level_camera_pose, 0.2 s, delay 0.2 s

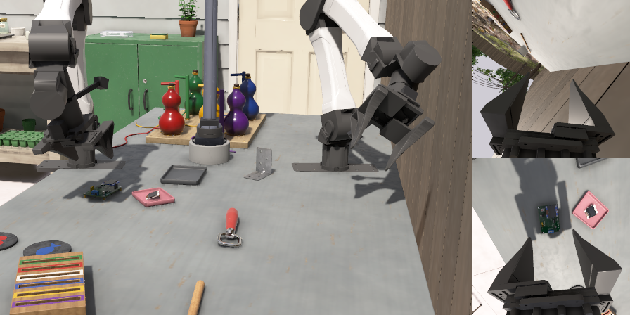R -280 334 1217, 20 95 23, 96 -14 -25, 75. L 259 309 1152, -36 48 -80, 85 51 -8, 75. Camera 424, 0 27 96, 100 -2 0
R430583554520595523596486475075 L565577538464548420585551492075

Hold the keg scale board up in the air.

R433588553517590539594496467075
